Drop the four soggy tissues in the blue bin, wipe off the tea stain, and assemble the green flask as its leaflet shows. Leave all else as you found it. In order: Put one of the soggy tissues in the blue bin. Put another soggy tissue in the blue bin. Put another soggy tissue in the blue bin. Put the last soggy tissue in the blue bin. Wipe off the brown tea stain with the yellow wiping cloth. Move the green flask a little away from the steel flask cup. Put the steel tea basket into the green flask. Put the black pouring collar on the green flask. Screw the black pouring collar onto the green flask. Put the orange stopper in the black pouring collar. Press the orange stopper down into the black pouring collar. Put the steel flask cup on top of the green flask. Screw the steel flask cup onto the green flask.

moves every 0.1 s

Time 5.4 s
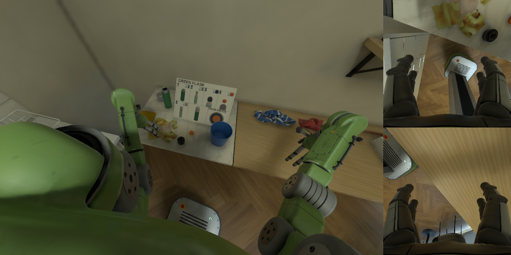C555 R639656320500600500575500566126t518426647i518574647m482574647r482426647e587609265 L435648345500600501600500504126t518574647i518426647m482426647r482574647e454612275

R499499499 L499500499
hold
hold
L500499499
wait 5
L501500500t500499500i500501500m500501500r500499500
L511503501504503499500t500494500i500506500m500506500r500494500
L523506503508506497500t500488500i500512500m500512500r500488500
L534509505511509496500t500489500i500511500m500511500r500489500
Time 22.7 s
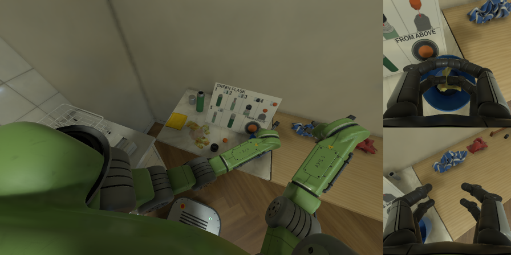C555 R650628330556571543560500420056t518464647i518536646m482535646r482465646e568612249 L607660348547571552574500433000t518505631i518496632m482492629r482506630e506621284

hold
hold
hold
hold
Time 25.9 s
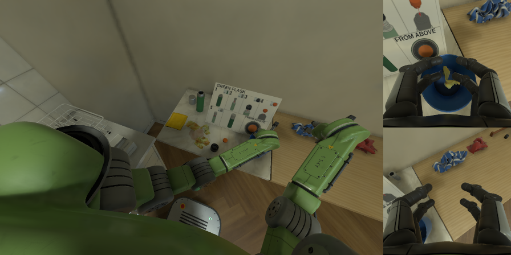C555 R650628330556571543560500420056t518464647i518536646m482535646r482465646e568612249 L607660348548571552574500433041t518532646i518476644m482473643r482526644e506621284

Lt500514501m500480503r500521503
hold
hold
hold
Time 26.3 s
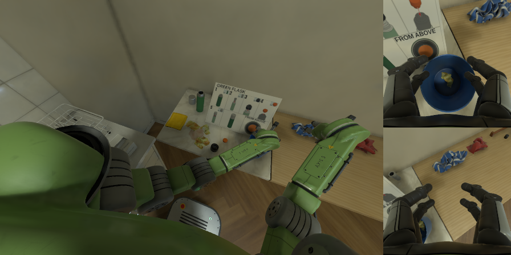C555 R650628330556571543560500420056t518464647i518536646m482535646r482465646e568612249 L607660348548571552574500433076t518546647i518454647m482454646r482546647e506621284

hold
hold
hold
hold
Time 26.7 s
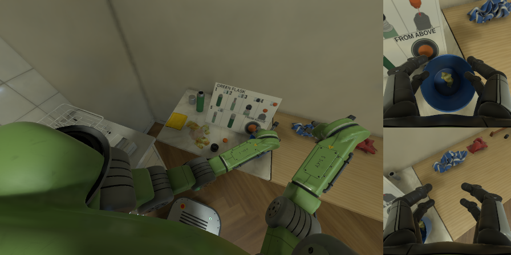C555 R650628330556571543560500420056t518464647i518536646m482535646r482465646e568612249 L607660348548571552574500433076t518546647i518454647m482454646r482546647e506621284

L498498500t500501500i500499500
Lt500502500i500498500m500498500r500502500
hold
L499499499r500501500
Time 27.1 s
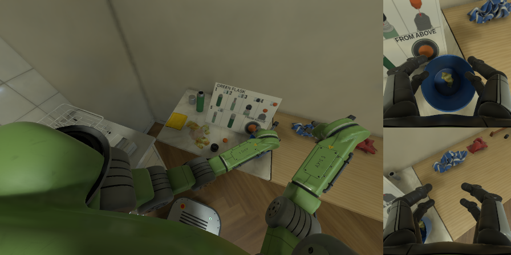C555 R650628330556571543560500420056t518464647i518536646m482535646r482465646e568612249 L607660348548571552574500433079t518548647i518453647m482453646r482548647e506621284

hold
hold
L497499499t500499500m500501500r500499500
L488498501500501500500t500494497i500506497m500506497r500494497
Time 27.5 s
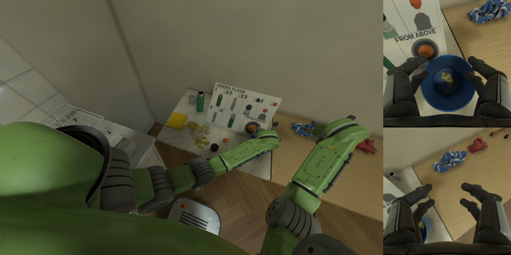C555 R650628330556571543560500420056t518464647i518536646m482535646r482465646e568612249 L607660348548571552574500433079t518548647i518452647m482452646r482548647e506622284

L475497503500503500500t500489491i500512489m500512489r500488489
L461496506500506500500t500489488i500513486m500513486r500487486
L451495507500507500500t500489488i500509490m500509490r500491490
L446497508500508500500t500490497i500507500m500508500r500492500
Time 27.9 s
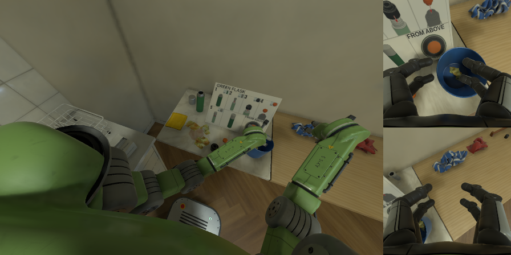C555 R650628330556571543561500420056t518464647i518536646m482535646r482465646e568612249 L593659350551571549569500428050t518534635i518467634m482467633r482533633e494628282

L444500508500509500500t500504504i500500498m500500498r500500498
L443504509500511501500t500504500i500501497m500501497r500499497
L444506509500511500500t500501495i500500496r500500496
L445511509500512500500t500496494i500501498
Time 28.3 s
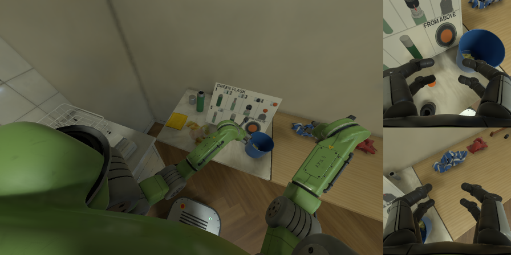C555 R651628330556571543560500420056t518464647i518536646m482535646r482465646e569612249 L571660353558571541558500418048t518534634i518470631m482470631r482530631e477633279

Re500499501 L445514509500513500500t500492496i500509496m500509496r500491496e471512491
L446518509500514500500t500487494i500519491m500519491r500481491
L448522508500515500500t500499500i500501500m500501500r500499500
L450525508500515500500t500505501i500491503m500492503r500509503
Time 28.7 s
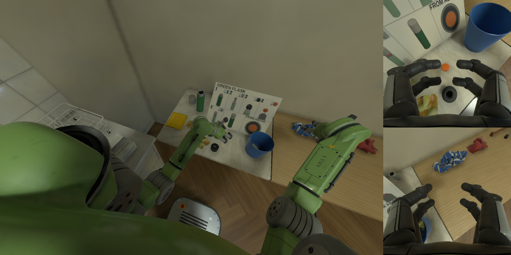C555 R651627330556571543561500420056t518464647i518536646m482535646r482465646e569611249 L549666357565570529541500409025t518523628i518482626m482482626r482518626e466636275

L451527508500515501500t500507503r500512505
L454527508500515501500t500503501i500494502m500494502
L458525507500514500500
L467520505500511500500
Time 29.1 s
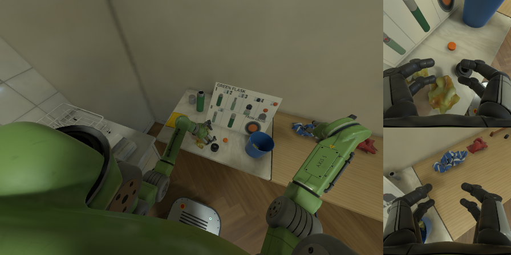C555 R651627330556571543561500420056t518464647i518536646m482535646r482465646e569611249 L530678360570570514520500402044t518530631i518470631m482471631r482530631e463638277

L477513503500507500500
L488506501500504501500
hold
hold
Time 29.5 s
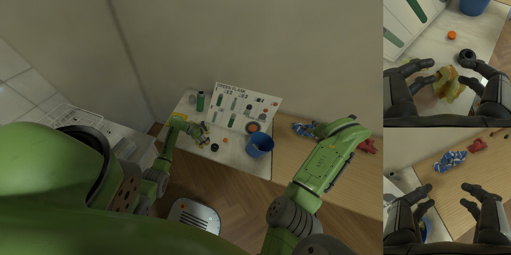C555 R651627330556571543560500420056t518464647i518536646m482535646r482465646e569611248 L524681361570571509513500401044t518530631i518470631m482470631r482530631e462638280

hold
hold
hold
L500500499
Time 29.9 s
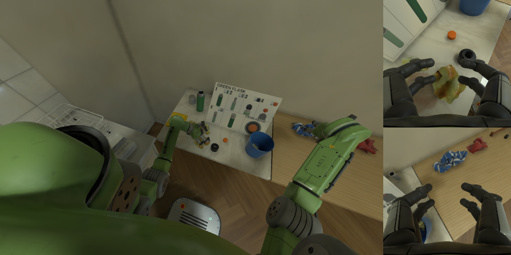C555 R651627330556571543560500420056t518464647i518536646m482535646r482465646e569611249 L524681361570571509513500401044t518530631i518470631m482470631r482530631e462638280

hold
L500500499
hold
hold
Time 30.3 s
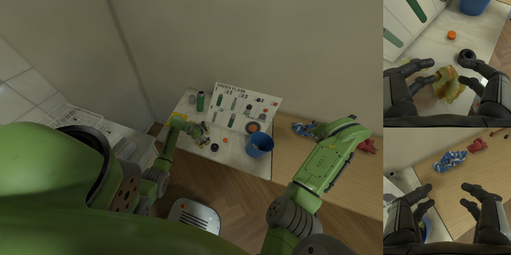C555 R651627330556571543560500420056t518464647i518536646m482535646r482465646e569611249 L524681360570571509513500401044t518530631i518470631m482470631r482530631e462638280

L499502499501505501500
L499505498501511502500
L499507498501516503500
L499507498501518504500
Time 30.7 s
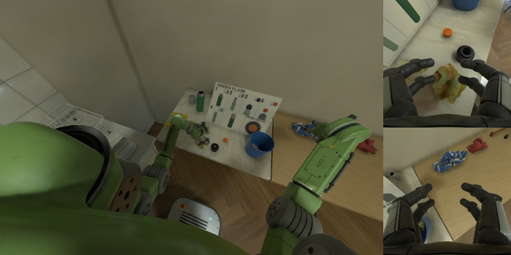C555 R651627330556571543560500420056t518464647i518536646m482535646r482465646e569611249 L524683360569573501500501400044t518530631i518470631m482470631r482530631e463637284

L499507497501518504500
L499507497501518504500
L499508497501518505500
L499507497501518505500
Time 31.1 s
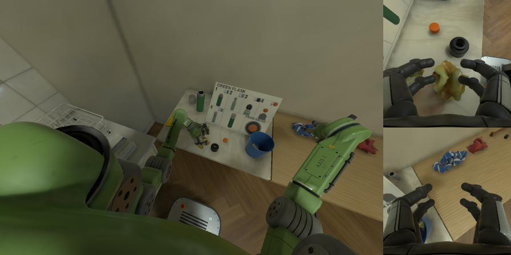C555 R651627330556571543560500420056t518464647i518536646m482535646r482465646e569611248 L524687358562577485474502403044t518530631i518470631m482470631r482530631e466634293

L499507497501518504500
L499508497501518504500
L499508497501518504500
L499509497501517504500
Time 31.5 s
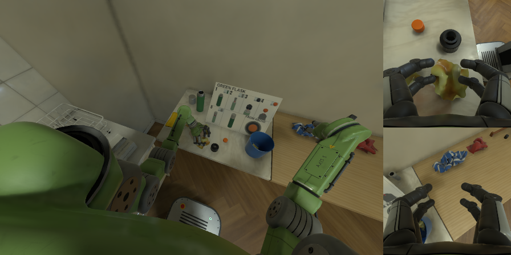C555 R651627330556571543560500420056t518464647i518536646m482535646r482465646e569611248 L523691357552580471450501413044t518530631i518470631m482470631r482530631e469631301

L499511498501512503500
L499513498501507502500
L499514498
L499513499
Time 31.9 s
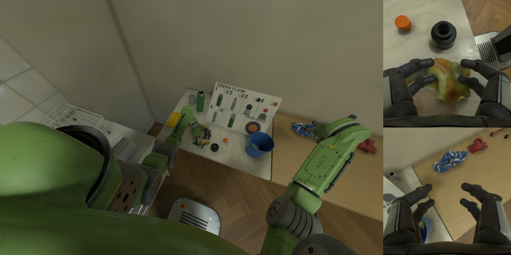C555 R651627330556571543560500420056t518464647i518536646m482535646r482465646e568611248 L523696356546582465439500420044t518530631i518470631m482470631r482530631e471629306

L499508499
hold
hold
Lm500499500
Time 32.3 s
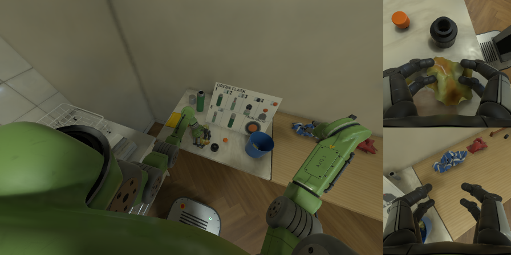C555 R651627330556571543560500420056t518464647i518536646m482535646r482465646e569611249 L523698357546582466440501420044t518530631i518470631m482471630r482530630e472630307

hold
Lt500495500i500503500m500502501r500497501
Lt500494500i500505500m500505501r500495501
Li500505500
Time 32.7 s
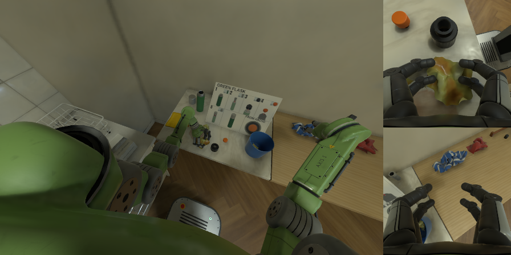C555 R651627330556571543560500420056t518464647i518536646m482535646r482465646e569611249 L523698357546582466440501420038t518526631i518472631m482472631r482529630e472629306

Lt500497500i500505500m500505500r500495500
Li500505500m500505500r500495500
Lt500498500i500505500m500505500r500495500
Lt500498500i500505500m500505500r500495500
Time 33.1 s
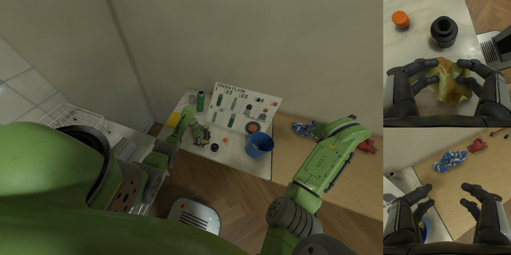C555 R651627330556571543560500420056t518464647i518536646m482535646r482465646e569611249 L523698357546582466440501420029t518523631i518478631m482477630r482524630e472630306

L499502498t500497500i500505500m500505500r500495500
Lt500497500i500505500m500505500
Lt500497500i500505500m500505501r500496501
Lt500497500i500505500m500504501r500496501
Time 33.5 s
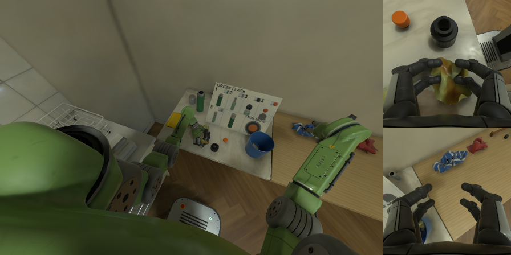C555 R651627330556571543560500420056t518464647i518536646m482535646r482465646e569611249 L523698357546582466440501420019t518520631i518484631m482482630r482520630e472630306

Lt500496500i500505500m500505501r500496501
Lt500496500i500505500m500505500r500495500
L499502498499500500500t500496500i500505500m500505500r500495500
Lt500496500i500505500m500505500r500495500
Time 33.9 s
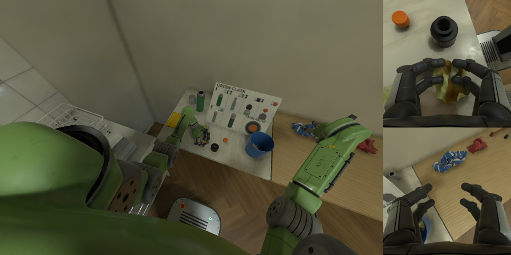C555 R651627330556571543560500420056t518464647i518536646m482535646r482465646e569611249 L523698357546582466440501420009t518515631i518490631m482488630r482515630e472629306

Lt500496500i500505500m500504501r500496501
Lt500496500i500505500m500504501r500496501
Lt500496500i500505500m500504501r500496501
Lt500495499i500505499m500505500r500495500
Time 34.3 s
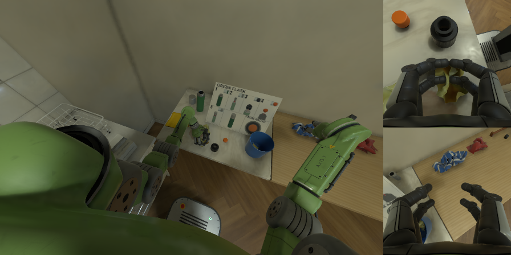C555 R651627330556571543560500420056t518464647i518536646m482535646r482465646e569611249 L523698357546582466440500420000t518510631i518496631m482493630r482511630e472629307

Lt500495499i500504499m500505500r500495500
Lt500495499i500504499m500505500r500495500
Lt500495499m500500499r500501500
L499501497t500494499m500500499r500500499
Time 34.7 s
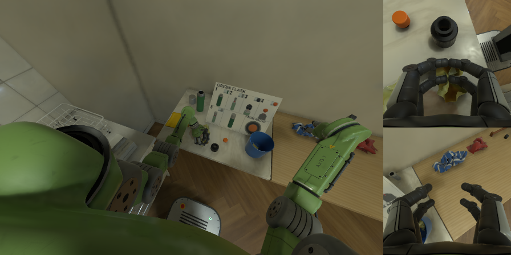C555 R651627330556571543560500420056t518464647i518536646m482535646r482465646e569611249 L523698357546582466440500420000t518508632i518496632m482494631r482510631e472629307

L499493497t500494498
L500482498t500493498
L501468499t500494495i500511493m500507497r500493497
L503458498t500487489i500521484m500516489r500483489
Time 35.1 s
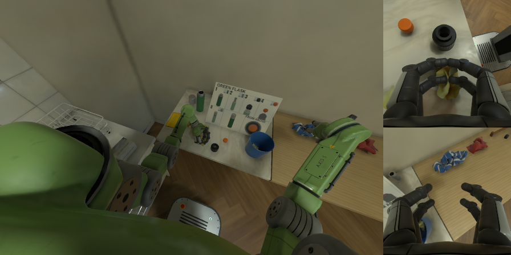C555 R651627330556571543560500420056t518464647i518536646m482535646r482465646e569611248 L523691356546582466440500420000t518506633i518495633m482494630r482509630e471629304

L510451498500498499500t500481483i500529474m500524480r500475481e503490498
L517449497499497499500t500480482i500531471m500527477r500473478e506489500
L523448496498496499500i500531472m500526478r500473479
L527448495498496498500i500530473m500526479
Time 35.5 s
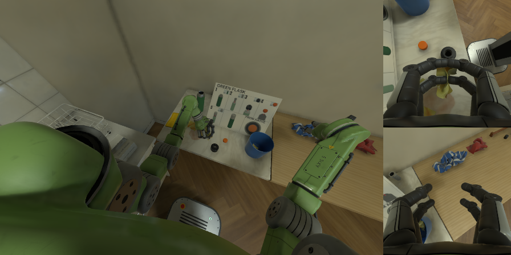C555 R651628330556571543560500420056t518464647i518536646m482535646r482465646e569612248 L530672356548582468443501418000t518505631i518496632m482495629r482509629e473625303

L533452494499495498500t500481484
L539457493499493497500
L546467491498492497500
L551477490498491497500
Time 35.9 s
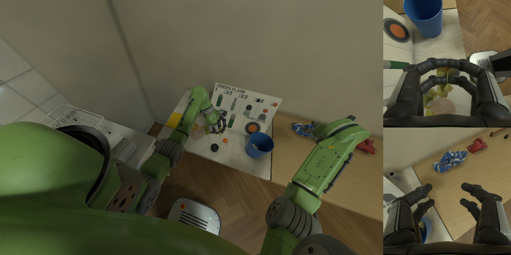C555 R651628330556571543560500420056t518464647i518536646m482535646r482465646e568612248 L546654353553580471451501413000t518505631i518496632m482494629r482508629e478619303

L554487490499491496500r500474480
L556494491499490496500
L556499491499489496500
L557499490499489496500
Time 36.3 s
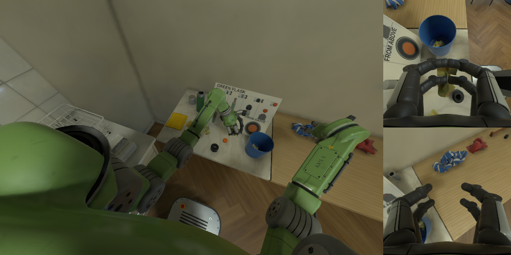C555 R651628330556571543560500420056t518464647i518536646m482535646r482465646e568612248 L569651349560577477463500407000t518505631i518496632m482495629r482508629e487618302

Re501499501 L556500490500489496500e523502497
L557500490500489495500
L556500490500489495500
L554501491500489496500
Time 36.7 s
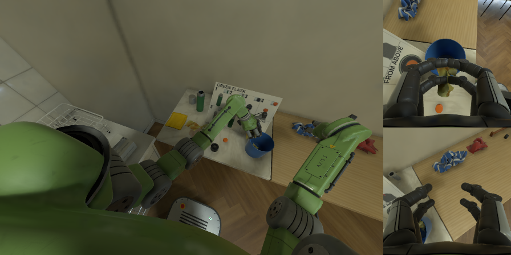C555 R651627330556571543560500420056t518464647i518536646m482535646r482465646e568610248 L593650345566573485477500403000t518505631i518496632m482495629r482509629e497616301

L544510493500491497500
L532518495500494497500
L517523497500496498500
L506522499
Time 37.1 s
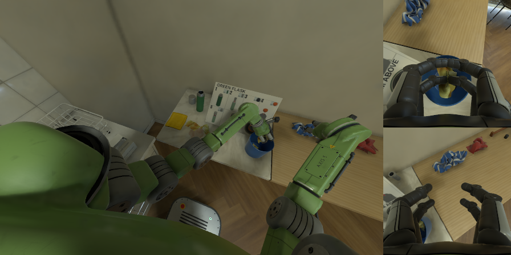C555 R650627330556571543560500420056t518464647i518536646m482535646r482465646e568610248 L608656343569571490486499401000t518505631i518496632m482495629r482509629e504614301

L499514499
L498505499
hold
hold
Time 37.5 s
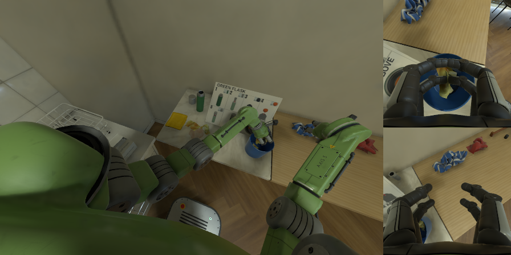C555 R651627330556571543560500420056t518464647i518536646m482535646r482465646e568610248 L609660343570571491487500401000t518505631i518496632m482495629r482509629e505615300

hold
hold
hold
hold
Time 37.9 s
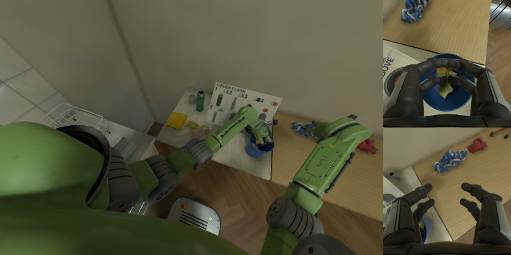C555 R651627330556571543560500420056t518464647i518536646m482535646r482465646e568610248 L609660343570571491487500401000t518505631i518496632m482495629r482509629e505615300

hold
hold
hold
hold
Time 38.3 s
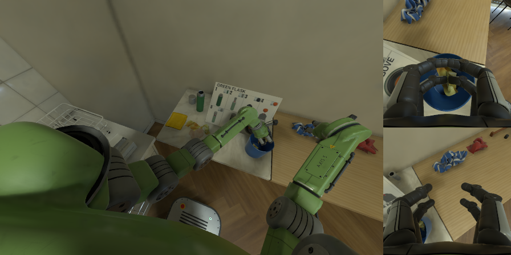C555 R651627330556571543560500420056t518464647i518536646m482535646r482465646e568610248 L609660343570571491487500401000t518505631i518496632m482495629r482509629e505615300

Lr500473479
hold
hold
hold
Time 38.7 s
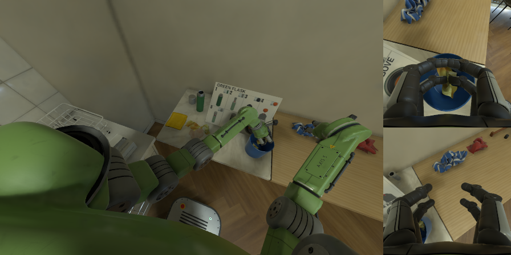C555 R651627330556571543560500420056t518464647i518536646m482535646r482465646e568610248 L609660343570571491487500401000t518505631i518496632m482495629r482509630e505615300

hold
hold
hold
hold
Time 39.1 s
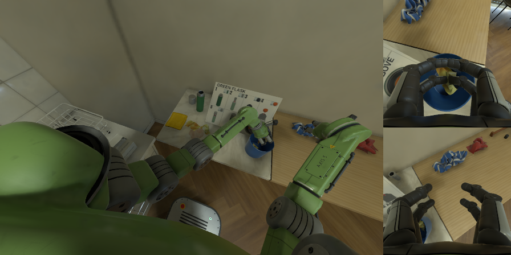C555 R651627330556571543560500420056t518464647i518536646m482535646r482465646e568610248 L609660343570571491487500401000t518505631i518496632m482495629r482509630e505615300

hold
Lr500473479
Lt500487493i500523485m500519490r500480489
Lt500511510i500495507m500493510r500504509
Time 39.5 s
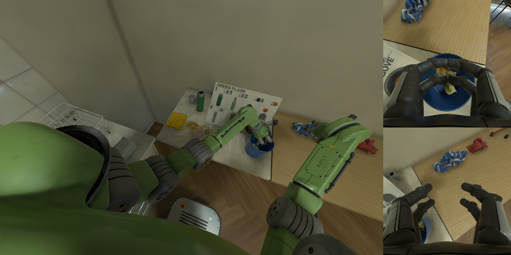C555 R651627330556571543560500420056t518464647i518536646m482535646r482465646e568610248 L609660343570571491487500401000t518505631i518496632m482495629r482509630e505615300

Lt500535515i500467514m500469516r500531516
Lt500538512i500458512m500459514r500534512
Lt500528505m500465508r500532507
Lm500483502r500515502
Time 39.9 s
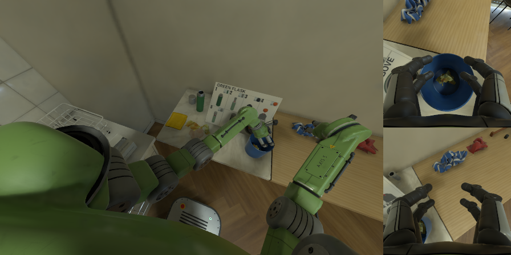C555 R651627330556571543560500420056t518464647i518536646m482535646r482465646e568610248 L609660343570571491487500401067t518543646i518460646m482459647r482541646e505615300

Li500494500
Lr500501500
hold
hold
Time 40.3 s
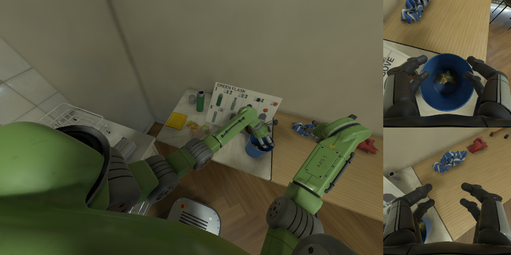C555 R651627330556571543560500420056t518464647i518536646m482535646r482465646e568610248 L609660343570571491487500401076t518546646i518454646m482453647r482546647e505615300

hold
hold
L498498499
Lt500502500i500498500m500499500r500502500
